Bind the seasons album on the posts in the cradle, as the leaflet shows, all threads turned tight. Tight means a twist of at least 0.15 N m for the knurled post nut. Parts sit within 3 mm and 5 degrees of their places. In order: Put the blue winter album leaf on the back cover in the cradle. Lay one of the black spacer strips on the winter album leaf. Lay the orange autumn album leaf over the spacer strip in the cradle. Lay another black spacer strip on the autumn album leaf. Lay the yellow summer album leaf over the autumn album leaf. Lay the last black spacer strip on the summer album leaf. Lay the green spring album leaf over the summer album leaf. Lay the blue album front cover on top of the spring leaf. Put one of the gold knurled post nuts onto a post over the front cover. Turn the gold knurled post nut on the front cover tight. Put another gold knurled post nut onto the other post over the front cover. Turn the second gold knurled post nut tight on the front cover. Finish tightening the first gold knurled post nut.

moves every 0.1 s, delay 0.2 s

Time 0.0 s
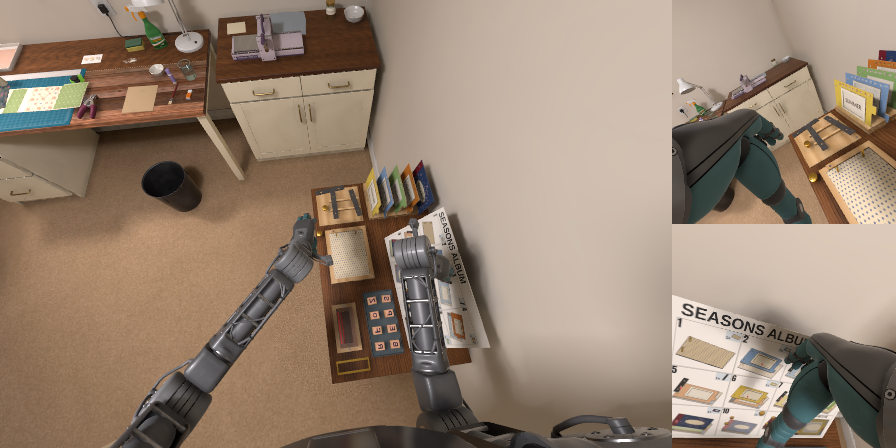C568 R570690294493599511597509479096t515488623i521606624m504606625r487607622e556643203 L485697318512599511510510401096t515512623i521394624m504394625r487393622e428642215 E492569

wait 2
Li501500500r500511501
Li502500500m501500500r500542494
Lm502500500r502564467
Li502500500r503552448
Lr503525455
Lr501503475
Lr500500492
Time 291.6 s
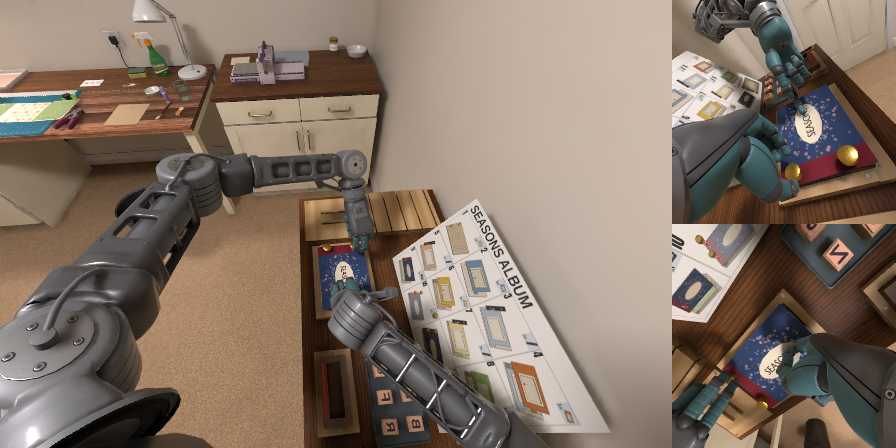C555 R501653319478527594508596474000t533578594i529610621m505540564r490537558e568609216 L510661347499600500461500592033t515477624i524429625m506429625r490460566e428591334 E548555

L500510499
hold
hold
hold
Lt500495500i500504500m500505500
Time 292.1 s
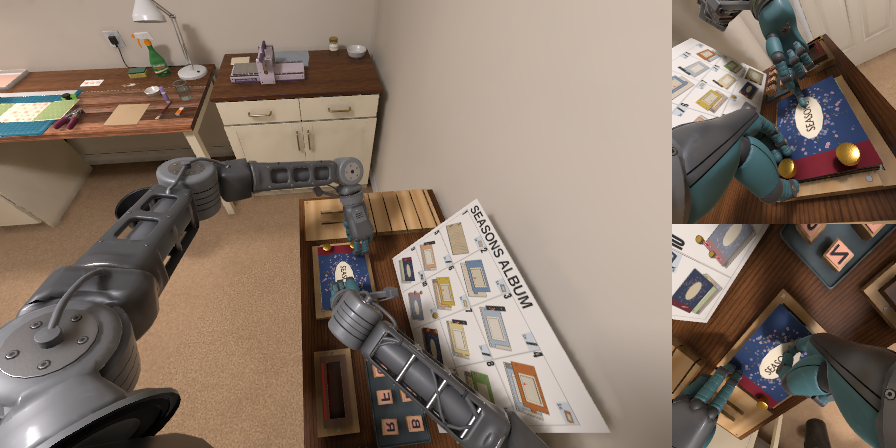C555 R501653319478527594508596474000t533578594i529610621m505540564r490537558e568609216 L510665347499600500458499591033t515477624i524429625m506429625r490460566e427593334 E548555

Ri502514493 Lt500499500i500501500m500501500
Lt500490498i499504500m500504499r500500499
Lt499497500i500503500m500504500r500500501
hold
Lt500505501i500503500m500503501r500500501
Li500503500m500504500
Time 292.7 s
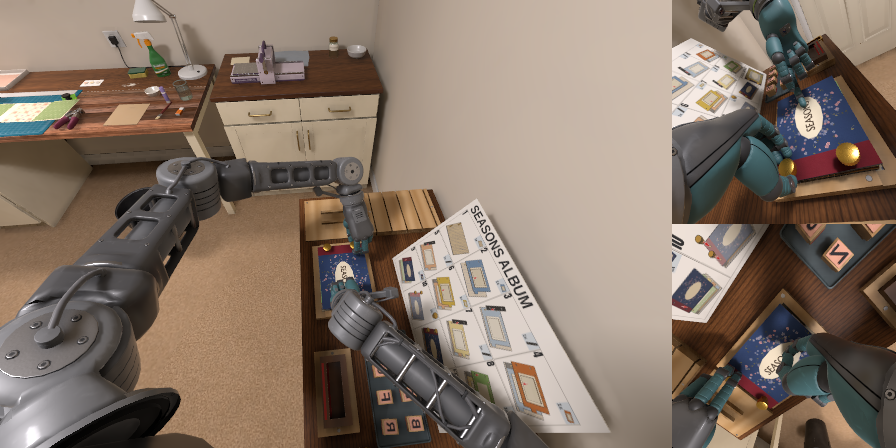C555 R501653319478527594508596474000t533578594i529610621m505540564r490537558e568609216 L510665347499600500458499591022t515471623i524434625m506434625r490460566e427593334 E548555

Li500503500
Li500504500m500501500
Lt501489498i499503499m500504498r500500498
Ri501515493 Lt502478494i498508497m500509496r500500497
Lt503472490i498511496m499513494r500500497
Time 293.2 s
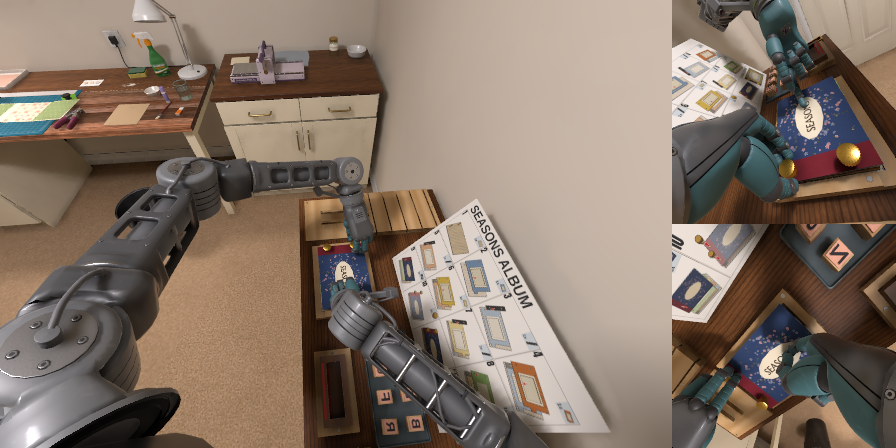C555 R501653319478527594507596475000t533578594i529610621m505540564r490537558e568609216 L510665347499600500458500591022t515474624i524437625m506437625r490460566e427593334 E548555

Lt502476491i498512496r500500497
Lt502476491i498513496m499514494r500500497
L500500500500502500500r500500497
L499500501500517500500r500500497
L499501502500533500500r500499497e532500501
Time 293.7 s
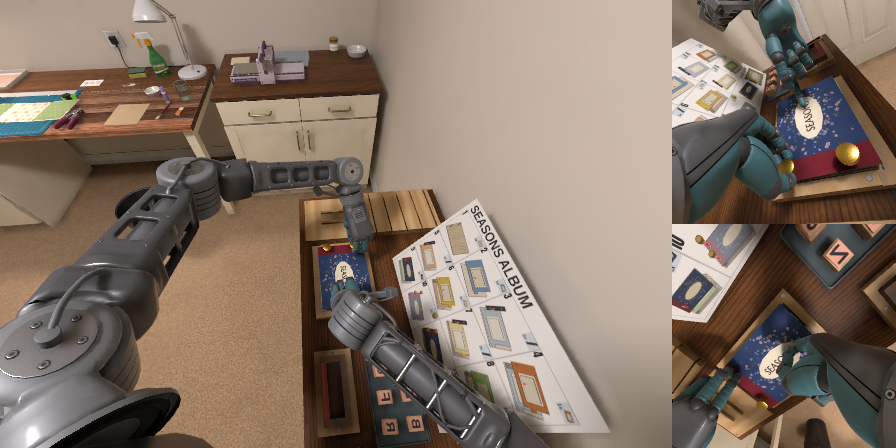C555 R501653319478527594508596475000t533578594i529610621m505540564r490537558e568609216 L510665347499600500459500591015t515469623i523437625m505439625r490459561e428593334 E548555

L500501502500543500500
L499501502501545500500t498477491i499515495m500512495r500499497
L499501502501546500500
L499501502501546501500t492479492i499517494m501509496r500499498e533496495
L498501502501546501500
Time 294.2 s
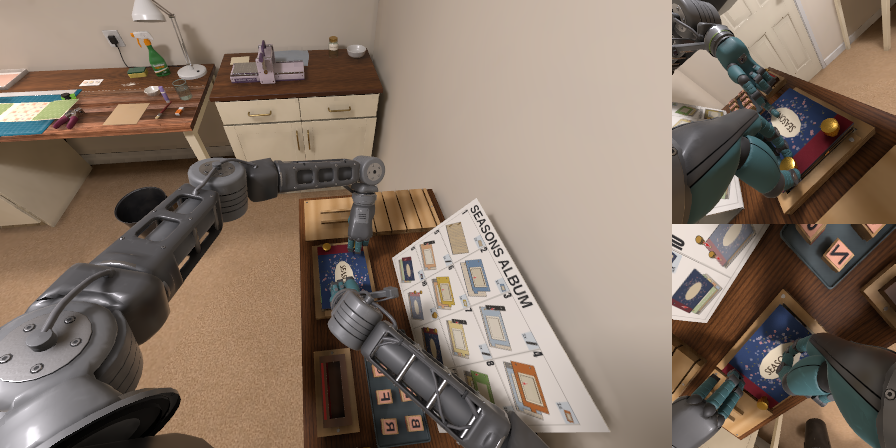C555 R501653319478526594508596475000t533578594i528610621m505540564r490537558e568609216 L511665347501600500525500597013t523466623i524435626m505442624r490458557e445593333 E548555

Ri502515493 L498501502501543501500t487482493m501506497r500499499
L497500503501528501500t485484493i497515495m501503498
L496500504501512501500t485486494i497514495m501500499
Ri503516492 L495500505501503501500t494489496i497514496m501497501
Ri503518490 Lt504495499i498515496
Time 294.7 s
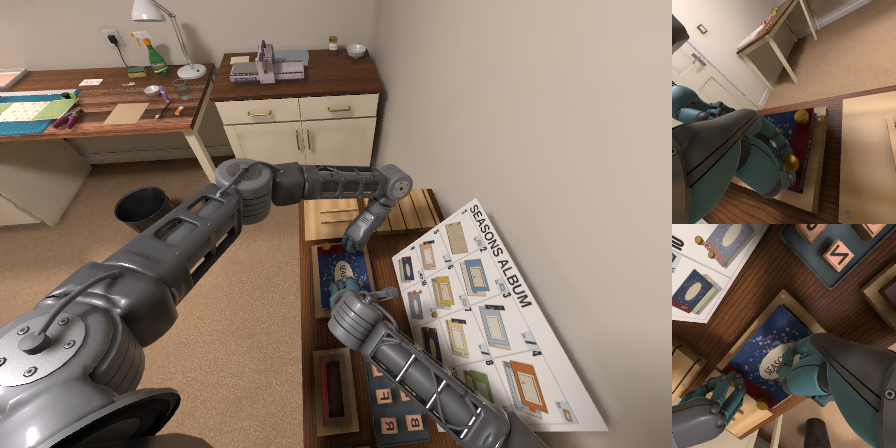C555 R501653318478526594507596475000t533578594i528609623m505540564r490537558e568609216 L512665346500600499573500569006t509461621i524433626m506447622r490457555e454592332 E548555

Lt506493499i498521493m500499501
Ri502517491 Lt503496499i499511497
Ri502517490 Lt499499500i499500500m500501500
Lt499501499i499497500m500498500
Lt500504500i499495500m500496500
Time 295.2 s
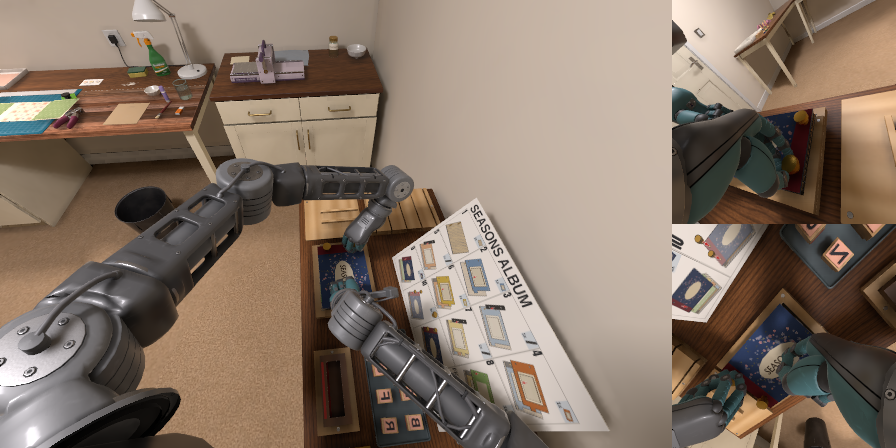C555 R501653319478526594507597475000t533578594i529609623m505540564r490537558e568609216 L512665346500600499573500568006t508461621i524433626m506447623r490457555e454592332 E548555

Ri503517489
Ri503517489
Ri503517489 Lt500501500m501498500
Ri503517488
Ri503516489 Li500502500
Ri503515489 Lm501498500
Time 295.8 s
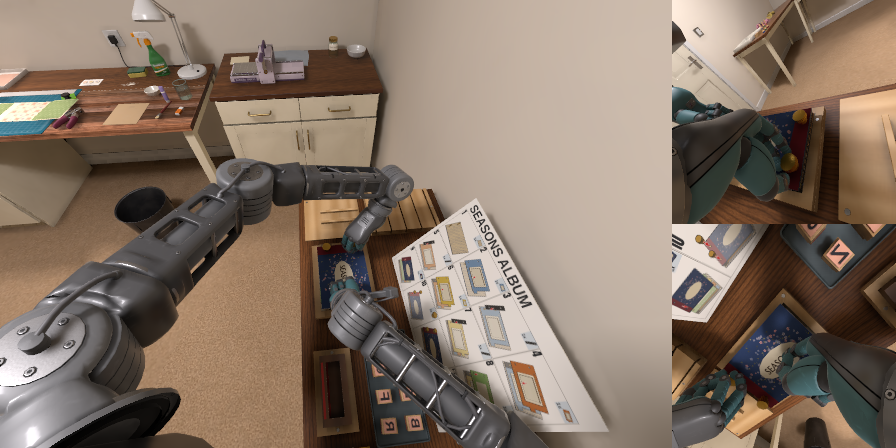C555 R501653319478526594507597475000t533578594i528609623m505540564r490537558e568609216 L512665347500600500573500568014t508465621i523428626m505443623r490457555e454592331 E548555

hold
Ri503518490 Lm501497500
Ri502513493
Ri502513494 Lt501506501i501497499m502488500r500501502
Lt504510502i501496499m502484501r500501505
Ri502513496 Lt505511503m503482502r500502508
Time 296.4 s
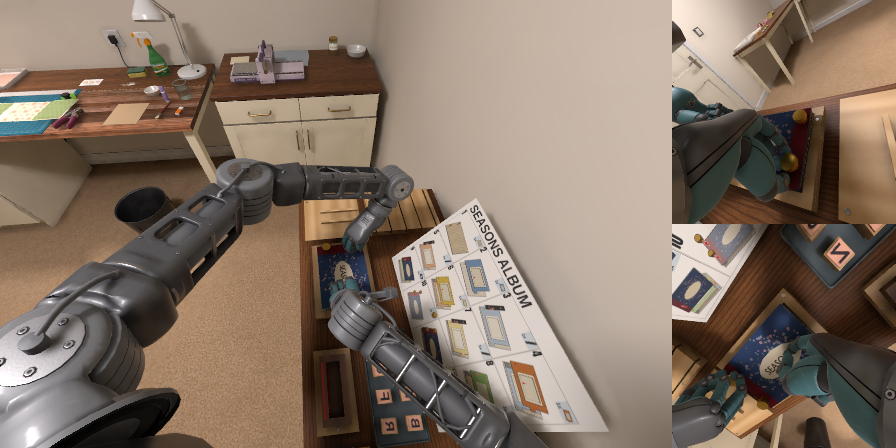C555 R501653319478526594507597475000t533578594i529610618m505540564r490537558e568609216 L512665347500600500573500568015t508465621i523429626m506442622r490457555e454592331 E548555

Ri502512496 Lt505508502i500501500m502487502r500502506
Ri501512496 Lt504505501m499498502r500501505
Ri501512495 Lm498504501r500500503
Ri501515493 Lt501502501
Ri501514494
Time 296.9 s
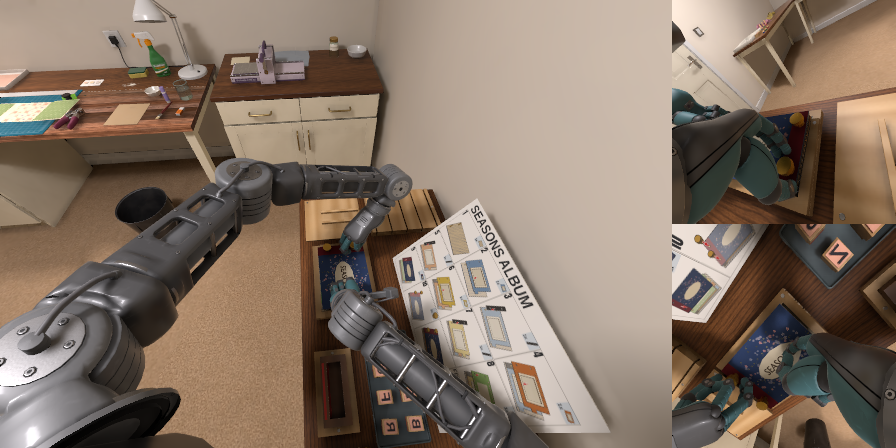C554 R503653321478527594508596474000t533578594i529610620m505540564r490537558e570608218 L513664350500600500573500568037t514477624i524427625m508423625r490460564e456591334 E548555

Lr500500501
hold
Ri501513495 L499500499500491500500t501497499
L497500497500474500500t501488497i499505499m500505499r500500498e486500503
L496500497500460500500t501489500i500510500m500510500r500501500
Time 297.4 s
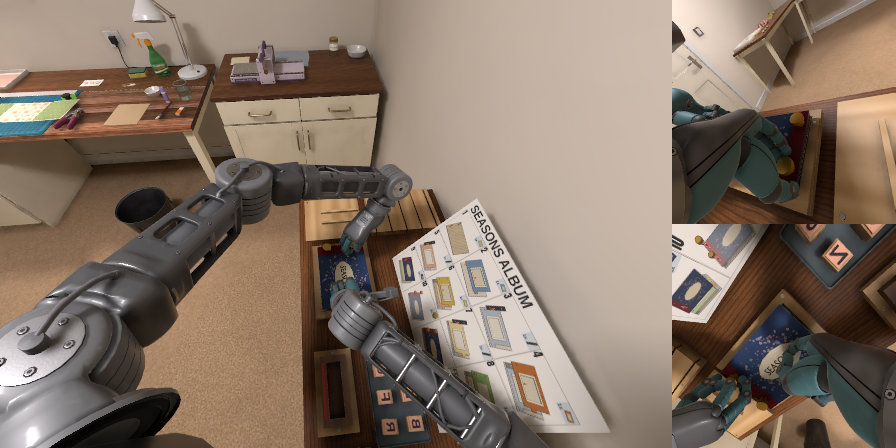C555 R501653318478527594508596474000t533578594i529610621m505540564r490537558e568609216 L511665348500600500571500571036t514478625i524428625m506427625r490459566e454592332 E548555

Ri501512495 L497500498500455500500t500497501i500506501m500506501
L499500500500471500500t501496500i500501500m500501500r500500499
L499501501499499500500t502486495i499503498m500503497r500500497
Ri501513493 L501500501500521500500t503476490i499508496m499508495
Ri501512494 L502500500500529500500i499508497r500500497e520495498
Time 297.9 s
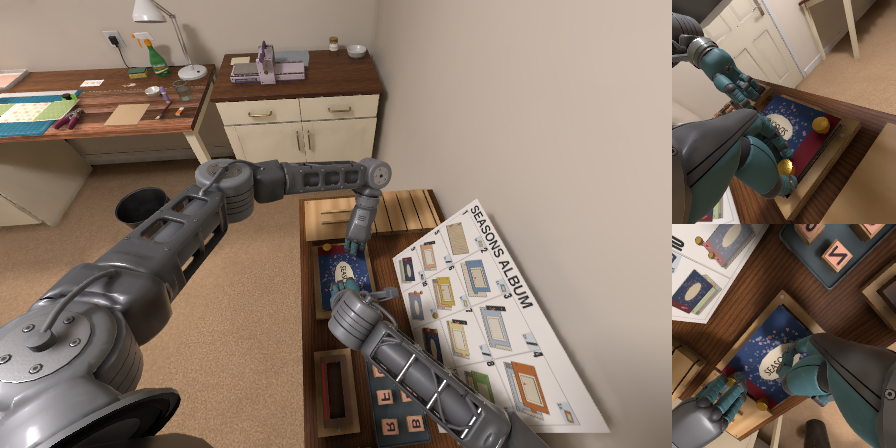C554 R503653321478527594508596474000t533578594i529609622m505540564r490537558e570608218 L512665350499600501529500596020t515469624i523435625m506434624r490460564e447592335 E548555

Ri502513494 L501500499500530500500t501478491i499511497m500511496r500500497
Ri502513494 L501499499500531500500t499479492m500511497
L500499499500525500500i498512497r500500497
Ri502514493 L499499500500513500500t495480492m500509497
Ri502514493 L499499500500504500500t493479492r500499497
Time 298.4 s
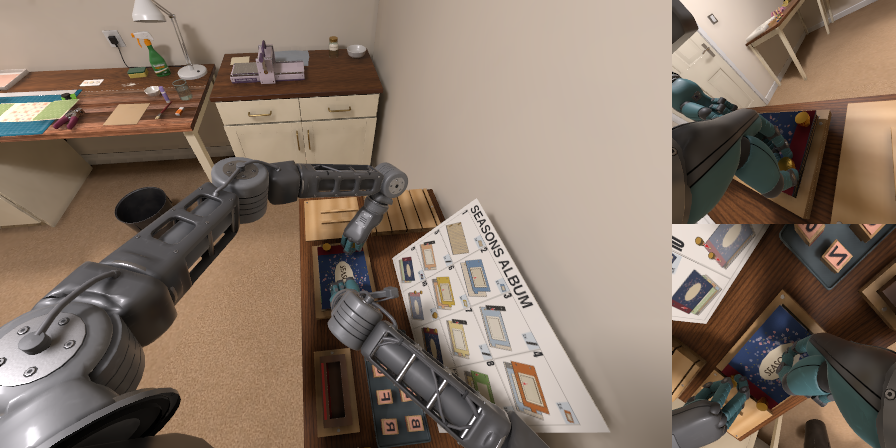C555 R501653318478527594508596474000t533578594i528609622m505540564r490537558e568609216 L511665347500600500571500571014t522466623i523436624m505438623r490460560e453592332 E548555

hold
Ri502514493 Lt491479492i499512496
Lt495485495i499509498m501506498r500499499
Ri502514493 Lt497495498i500503499m500502499r500500501
Lt500501500i500499500m500499500
Lt500503500i500497500m500497500r500501501
hold
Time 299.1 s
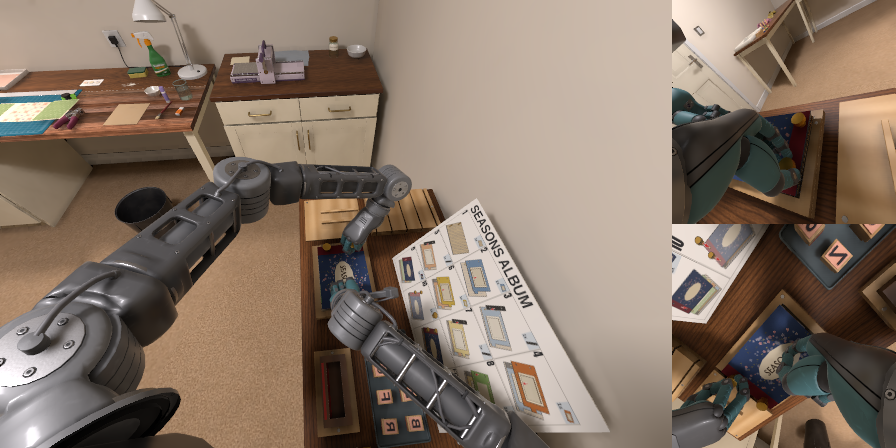C555 R501653318478527594508596474000t533578594i529609622m505540564r490537558e568609216 L510665347500600500573500569016t523467623i523435625m505437624r490459558e453591332 E548555

Ri502514493
L500501500500497500500i500502500
L499501499500483500500
L498500499500467500500
L497500499500457500500m500501500e477502505
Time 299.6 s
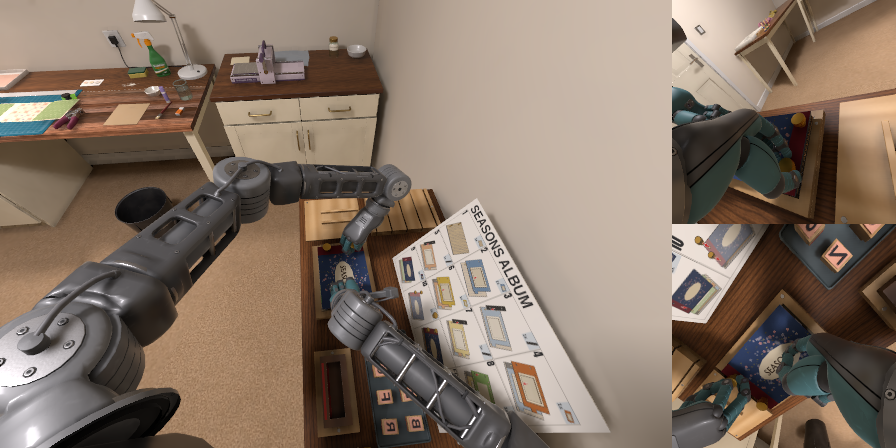C555 R501653318478527594508596474000t533578594i529609621m505540564r490537558e568609216 L511665347500600501567500574020t522469623i523434625m505434624r490460558e452592332 E548555

L498500499500455500500t493504501i501503500m501502501r500500508
L499500499500455500500
Ri501514493 L499500499499458499500i501503501m501503501
L499500499499473499500t498499500i500499500m500499500
L500500500500491500500t500488497i499503498m500504498r500500499
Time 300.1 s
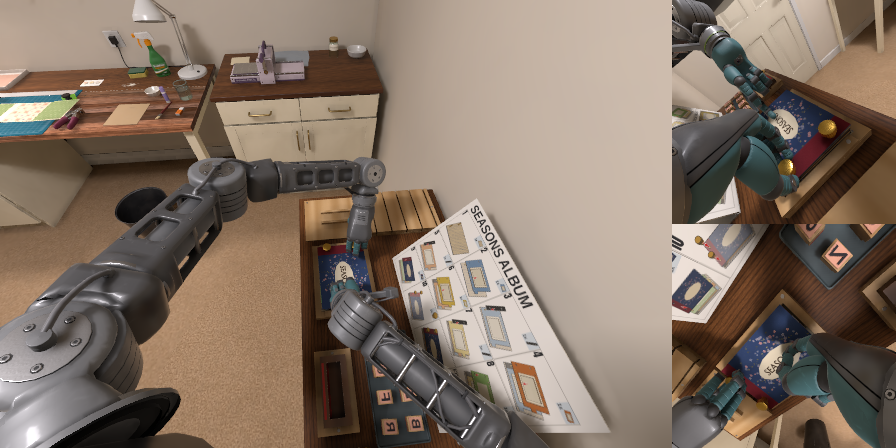C555 R501653318478527594508596474000t533578594i529610621m505540564r490537558e568609216 L510665347499600501498499600021t516473624i524437625m506436625r490460565e438593334 E548555

L501500501500511500500t501478493i498508497m500509496r500500497
L501500502500525500500t502472490i498513496m500513495e523497499
L501500501500533500500r500500497
L501500501500534500500t500476491r500500497
L500500500500534500500i498514495
